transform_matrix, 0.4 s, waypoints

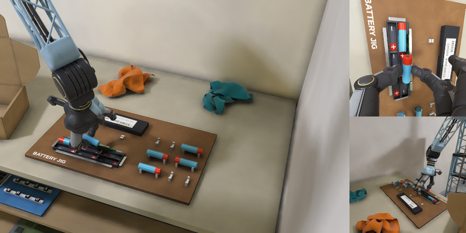R 543 -89 78, 33 10 -94, 93 -19 31, 14, tips 0 -21 175, 30 94 176, 0 16 178, -30 97 176. Camera -275 -498 839, 78 14 -61, 21 -98 4
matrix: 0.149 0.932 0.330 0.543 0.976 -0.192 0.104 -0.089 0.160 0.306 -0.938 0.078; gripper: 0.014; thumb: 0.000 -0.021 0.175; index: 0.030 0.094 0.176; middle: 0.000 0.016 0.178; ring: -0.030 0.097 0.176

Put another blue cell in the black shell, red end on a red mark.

matrix: 0.148 0.932 0.330 0.544 0.976 -0.192 0.104 -0.089 0.161 0.306 -0.938 0.076; gripper: 0.000; thumb: 0.000 -0.014 0.173; middle: 0.000 0.004 0.173
